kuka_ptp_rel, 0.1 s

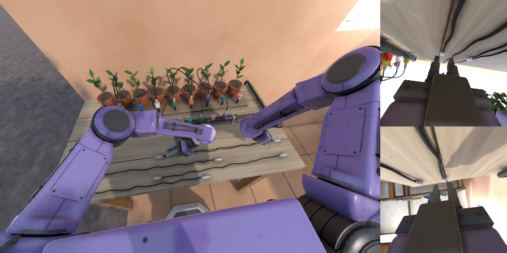R joints 126 27 3 114 -81 -76 5, 409 -471 50, -1 -77 -64, 100 0 -1, 22. L joints 95 -14 52 76 -31 -131 42, 407 43 49, -1 77 -64, -100 -1 0, 22. Torso joints 772. Base. Camera 122 -11 658, 57 -9 -82, -15 -99 0

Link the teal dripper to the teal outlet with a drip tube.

R: PTP_REL {A1 -0.04, A2 -0.02, A3 0.03, A4 -0.07, A5 0.05, A6 0.00, A7 -0.05}
L: PTP_REL {A1 -0.03, A2 0.01, A3 0.00, A4 -0.06, A5 -0.02, A6 -0.01, A7 -0.06}
